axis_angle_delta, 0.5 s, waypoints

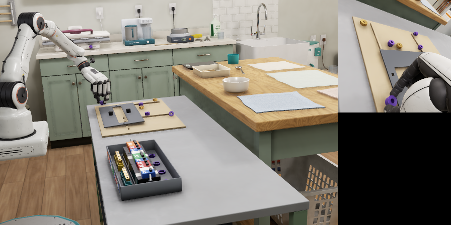R 464 428 43, 0 0 -100, 71 -71 0, 5, tips 21 48 176, 22 88 177, 10 62 91, -14 58 82, -31 59 74. Base. Camera 339 -1883 605, 20 94 -27, 97 -23 -5

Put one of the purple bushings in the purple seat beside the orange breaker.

position: 1.6 -10.2 4.3; rotation: 0.16 0.22 -0.96 4.2; gripper: 0.0; thumb: 0.2 1.4 -0.5; index: 0.2 -1.2 -0.4; middle: 0.0 0.2 -0.2; ring: -0.1 0.3 -0.3; little: 0.0 0.1 -0.2
base: 0.0 0.0 0.0
